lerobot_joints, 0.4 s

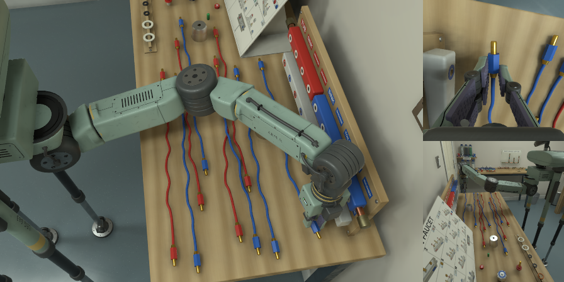R joints -13 99 78 69 -96 -100 23, 800 -248 59, 1 -8 -100, -99 -16 0, 13. Torso joints 587. Base. Camera 516 -519 935, 8 51 -86, 99 -16 0
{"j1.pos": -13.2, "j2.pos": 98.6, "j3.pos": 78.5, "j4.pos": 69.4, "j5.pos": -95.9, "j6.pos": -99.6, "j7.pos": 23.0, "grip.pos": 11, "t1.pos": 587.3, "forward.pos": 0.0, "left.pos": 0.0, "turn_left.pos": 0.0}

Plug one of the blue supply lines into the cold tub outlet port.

{"j1.pos": -14.7, "j2.pos": 103.0, "j3.pos": 78.3, "j4.pos": 69.9, "j5.pos": -98.0, "j6.pos": -100.7, "j7.pos": -4.9, "grip.pos": 0, "t1.pos": 586.7, "forward.pos": 0.0, "left.pos": 0.1, "turn_left.pos": 0.0}
